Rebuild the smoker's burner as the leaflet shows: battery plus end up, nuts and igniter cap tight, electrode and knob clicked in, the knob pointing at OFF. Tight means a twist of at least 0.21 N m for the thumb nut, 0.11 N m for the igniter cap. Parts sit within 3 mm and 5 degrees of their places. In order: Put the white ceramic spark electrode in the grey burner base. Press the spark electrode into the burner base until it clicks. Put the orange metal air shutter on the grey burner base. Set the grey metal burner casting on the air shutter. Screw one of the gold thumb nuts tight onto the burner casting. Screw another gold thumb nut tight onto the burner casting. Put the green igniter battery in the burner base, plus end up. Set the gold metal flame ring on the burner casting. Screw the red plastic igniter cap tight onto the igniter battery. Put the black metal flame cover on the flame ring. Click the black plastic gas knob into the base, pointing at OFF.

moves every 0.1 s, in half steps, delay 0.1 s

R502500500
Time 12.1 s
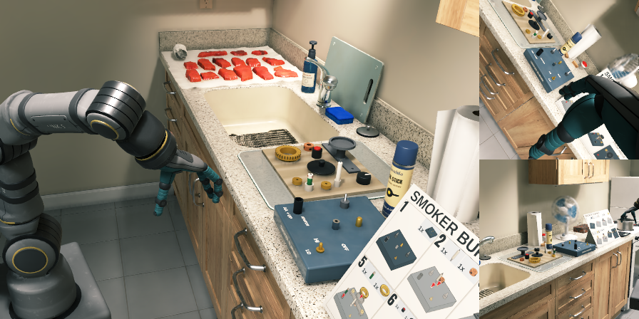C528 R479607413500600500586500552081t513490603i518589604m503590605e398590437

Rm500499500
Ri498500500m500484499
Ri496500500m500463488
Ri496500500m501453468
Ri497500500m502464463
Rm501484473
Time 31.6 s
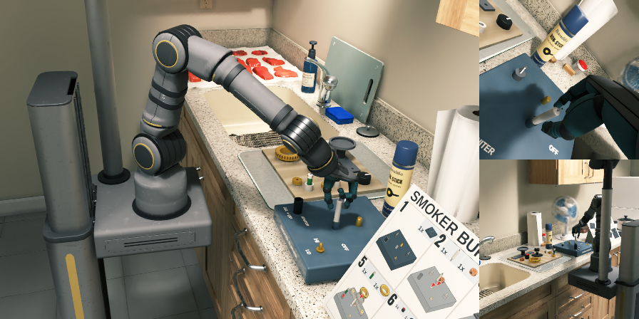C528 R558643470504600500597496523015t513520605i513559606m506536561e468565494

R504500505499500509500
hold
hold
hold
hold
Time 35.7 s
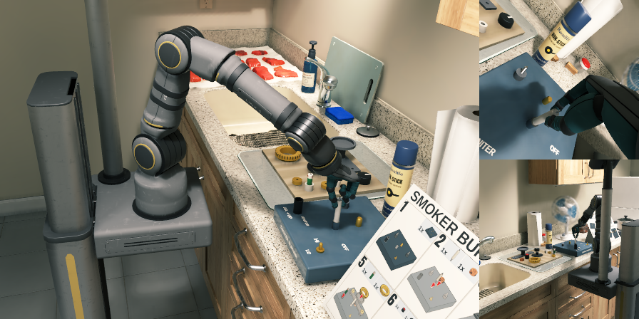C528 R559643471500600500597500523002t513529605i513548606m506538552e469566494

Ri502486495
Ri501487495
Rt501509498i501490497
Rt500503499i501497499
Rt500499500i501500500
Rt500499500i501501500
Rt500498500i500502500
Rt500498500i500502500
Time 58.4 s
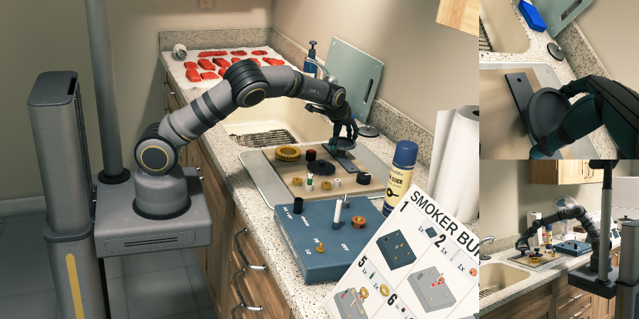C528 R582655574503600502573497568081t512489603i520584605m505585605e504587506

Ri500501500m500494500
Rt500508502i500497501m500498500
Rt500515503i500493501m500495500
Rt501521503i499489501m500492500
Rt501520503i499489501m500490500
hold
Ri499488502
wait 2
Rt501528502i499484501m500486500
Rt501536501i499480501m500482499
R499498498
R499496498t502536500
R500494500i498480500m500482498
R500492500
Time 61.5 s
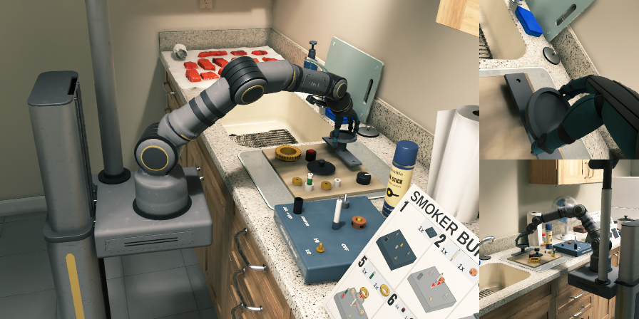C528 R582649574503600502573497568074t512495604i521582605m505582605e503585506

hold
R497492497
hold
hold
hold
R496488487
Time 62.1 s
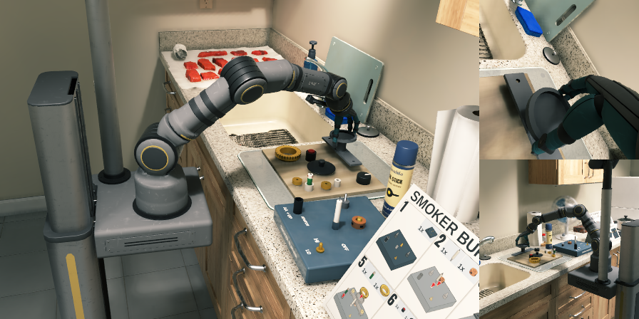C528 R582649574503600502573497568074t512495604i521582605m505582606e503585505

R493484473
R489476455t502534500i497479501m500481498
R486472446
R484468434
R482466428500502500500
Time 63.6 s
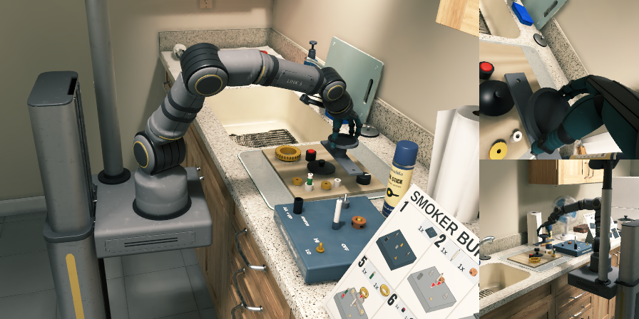C528 R572634533503600503575496566075t512495604i520582605m505582606e482573484

R492492418
R495494417501502502500
R502494417
R504494417
R505494416500502500500t500534500
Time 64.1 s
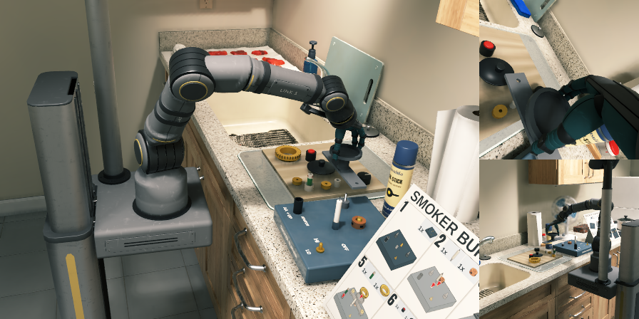C528 R570633515503600503575496566075t512495604i520582605m505582606e476573477

R505494416
R505494416
R504496418498502501500
R504494418e497520467
R506494418e497522467
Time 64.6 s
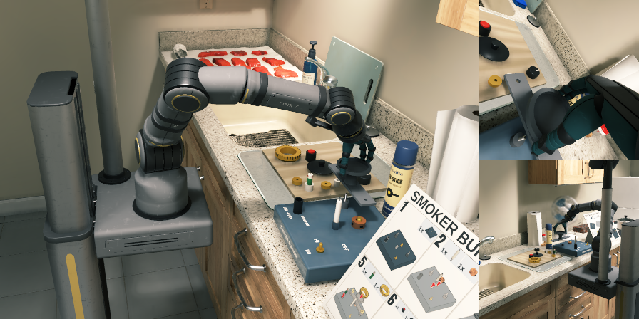C528 R571633496503600503576496565075t512495604i520582605m505581606e475576470

R506494418500502500500
R506496418
R505496427
R502498438
R502504457
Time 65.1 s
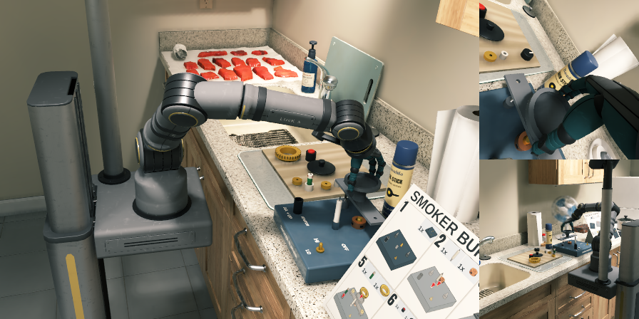C528 R573633479503600503577496564075t512495604i520582605m505582606e475581463

R502510474
R501508489
hold
R498496501
hold
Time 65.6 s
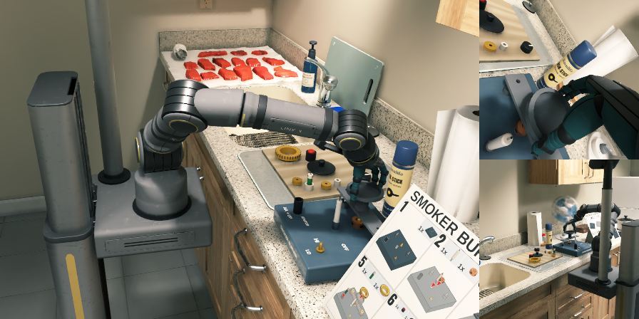C528 R573636474503600502577496564074t512495604i520582605m505582606e476584461

hold
hold
hold
R501494502
hold
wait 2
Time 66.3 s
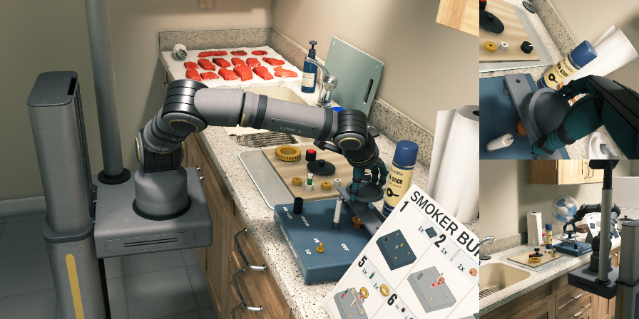C528 R573636474503600502577496564075t512495604i520582605m505582606e476584461

R499496504
R499500504
R501502504
R501506502t501533500i498478500
R501512502
R498520501
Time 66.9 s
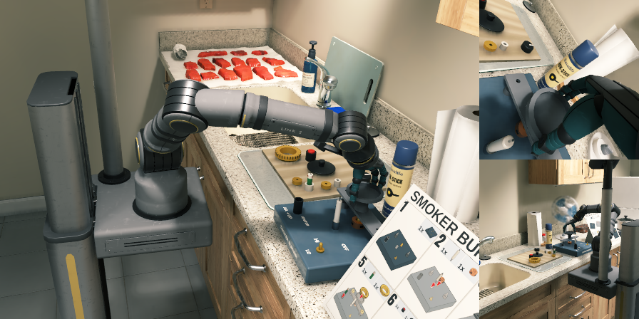C528 R573637475503600502577496564075t512494604i520582605m505581606e476584461

R498524501
R500520500
R501512502
R499502503
hold
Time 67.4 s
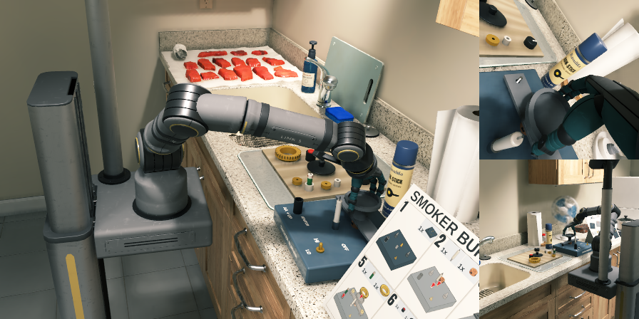C528 R573643475503600502577496564074t512494604i520581605m505581606e476585460

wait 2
R500500500t501517502i499490501m501491500
Rt501500500i500500501m500499500
Rt500499500i500501500m500501500
Rt500499500i500501500m500502500
Rt500499500i500502500m500502500
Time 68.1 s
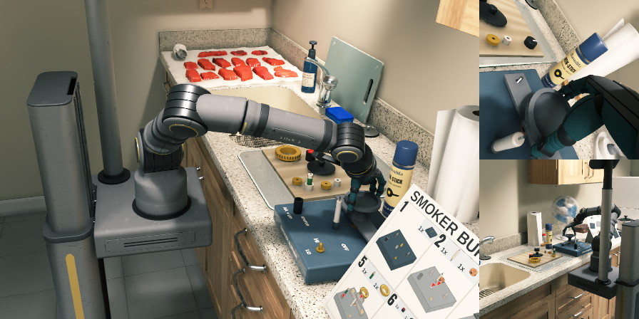C528 R573643475503600503577496564079t512491603i520583605m505582606e476585459

Rt500499500i500502500m500503500
Rt500498500i500506499m500506500
Rt501499500m500506500
Rt501500500
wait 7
R500490500
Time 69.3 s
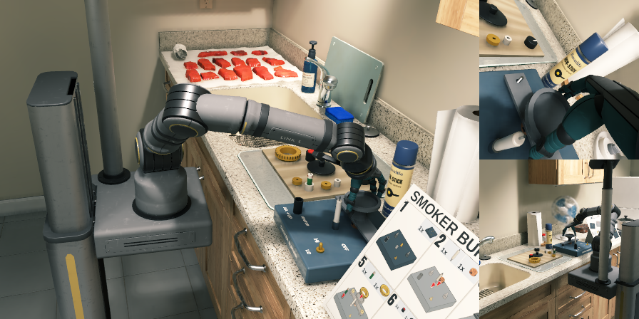C528 R573643475503600502577496564081t512489603i520590604m505590606e476585460

R500474500
R500452500
R501434502
R503428501
R501438502
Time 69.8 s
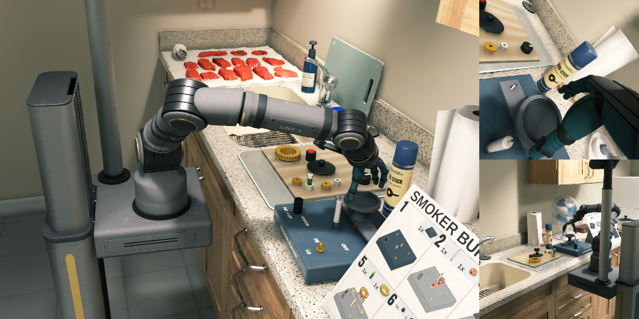C528 R573634475503600502577496564081t512489603i520590604m505590606e476583461

R500456500
hold
hold
R503498501
hold
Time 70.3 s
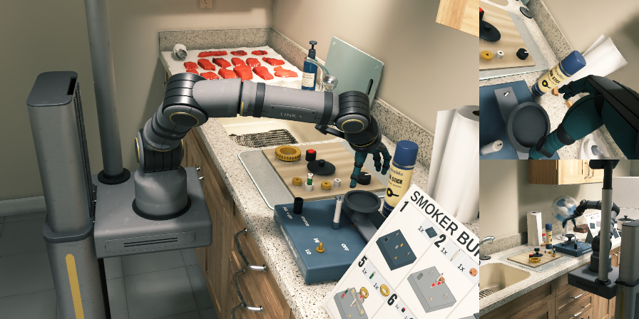C528 R573627475503600502577496564081t512489603i520590604m505590606e476581463

hold
R501502502
R500506513499498503500
R501514534496496506500
R499524559491494511500
R496534582486494515500e523476549
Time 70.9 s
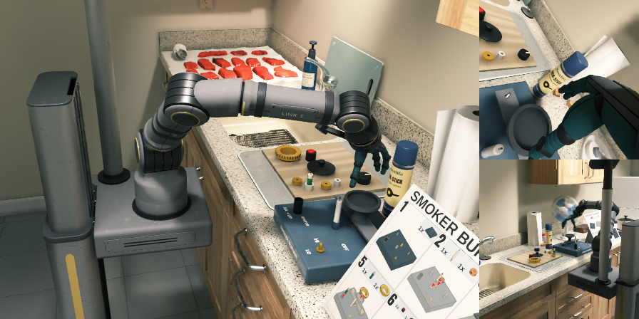C528 R573628477501600502576498565081t512489603i520590604m505590606e476581464

R487542599483494518500e523466568
R478544611479494520500e520460584
R469540614477496518500e512458593
R458532613474498517500e500458601
R451522605474502511500e482458603
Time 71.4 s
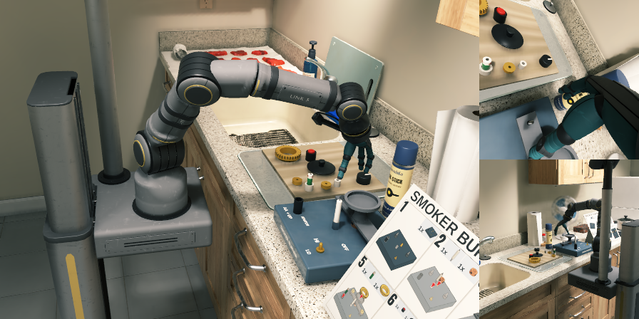C528 R569637498488599488572517567081t512489603i520590604m505590606e481574478

R444508597476506504500e462460601
R444494584482512496500e445464592
R445480574490518491500e429470579
R449470561499524485500e419476561
R452462552508526480500
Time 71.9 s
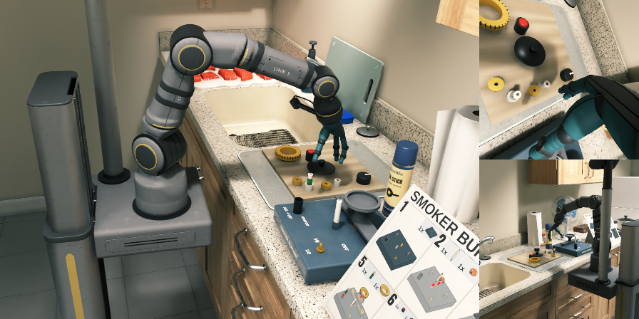C528 R558638518485595473576529559081t512489603i520590604m505590606e472566500

R454458545516526480500
R456458538521524480500e415492505
R460460532524520483500e425498491
R467464526525516487500e439500481
R473472520524514490500e451502479
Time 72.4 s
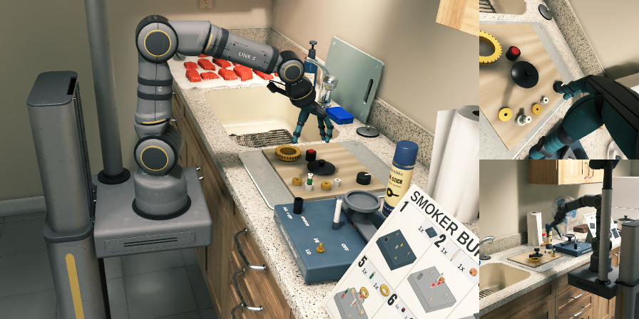C528 R548630529495599486589511545081t512489603i520590604m505590606e453563505

R480480515519510494500e465502482
R489488510513506496500e478502486
R495492504
R500496500
hold
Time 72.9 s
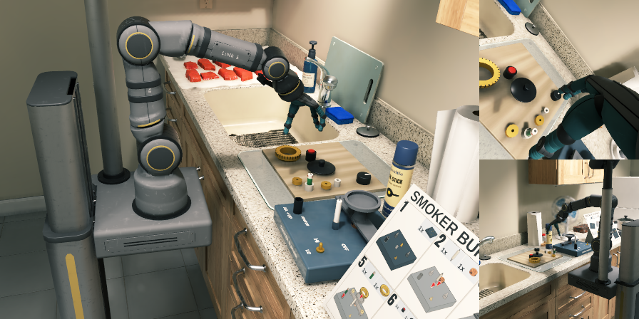C528 R543626532500600500592500539081t512489603i520590604m505590606e446563501

hold
hold
hold
R503500497
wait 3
R502522499t500506502i500498501m500498500
R502548499t500512501i500493501m500493499
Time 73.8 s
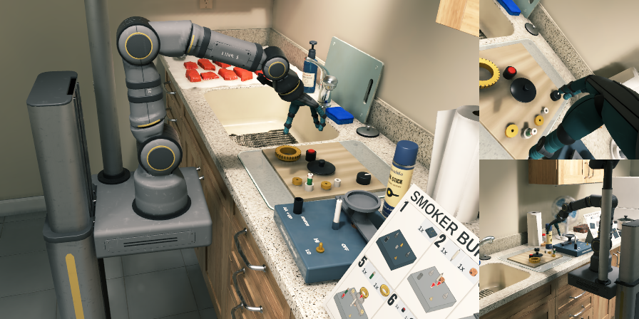C528 R544625532500600500592500539081t512489603i520590604m505590606e446563501

R502582499t500516501i500488501m500488500
R502604499i500488500m500488500
R502618499t500510500i500489500m500488500
R500618500t500505500i500488500m500488500
R500600500t500505500i500495500m500490500
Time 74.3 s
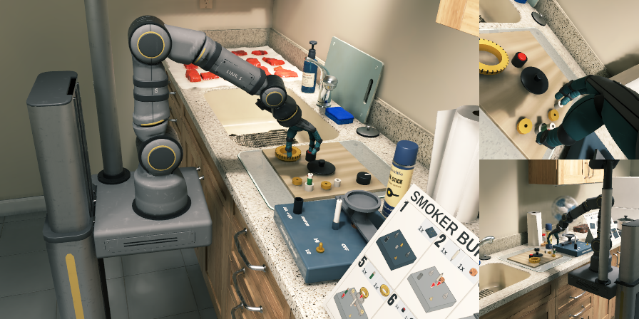C528 R544645532500600500592500539054t513507605i520573605m505574605e452563502

R499576498t500504500i500496500m500495500
R501544497t500504500i500497500m500497500
Rt500502500i500498500
Rt501512498i500493499m500493498
Rt500502500i500499500m500499500
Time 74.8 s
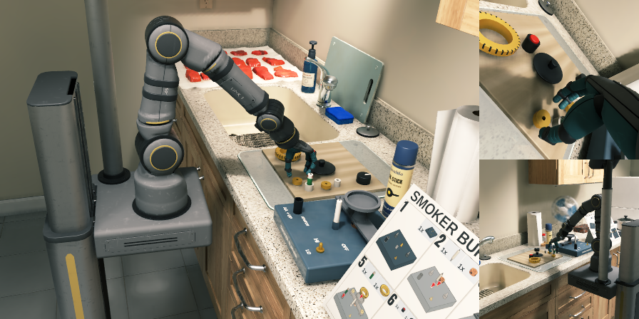C528 R544658532500600500592500539041t513512605i520566605m505565605e460563505

Rt501512498i500493499m500495499
R500502500t500496501i500502501m501503501
R500512500i500502500
R500524500
R502530499
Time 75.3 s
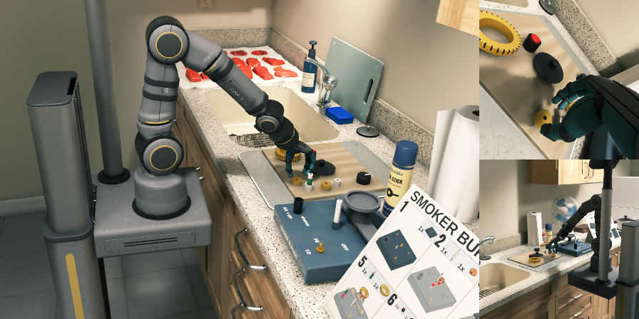C528 R544659532500600500592500539036t513516605i520564605m506564605e461563505

R502528499
R502522499
R502516499
hold
hold
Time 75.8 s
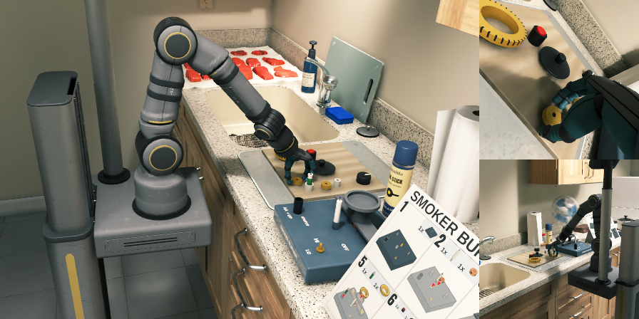C528 R544665532500600500592500539038t513514605i520565605m506565605e465564506

hold
Rt500504500i500498500m500497500
Rt500506500i500495500m500495500
Rt500506500m500495500
Rt500506500i500495500m500495500
Rt500505500i500496500m500495500
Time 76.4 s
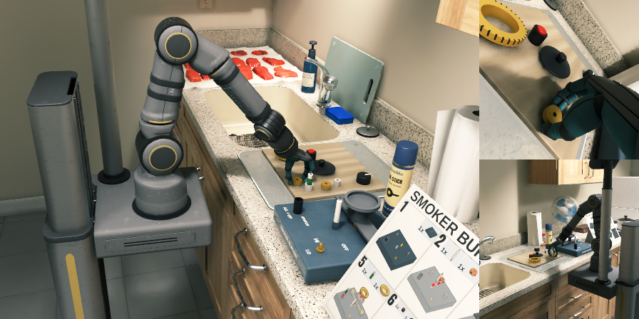C528 R544665532500600500592500539030t513519605i520561605m506561605e465564506

Rt500505500i500496500m500495500
Rt500500499i500496500m500495500
Rt500501499i500501500m500499499
Rt500506499i500499500m499498499
Rt501512497i500497499m499497498
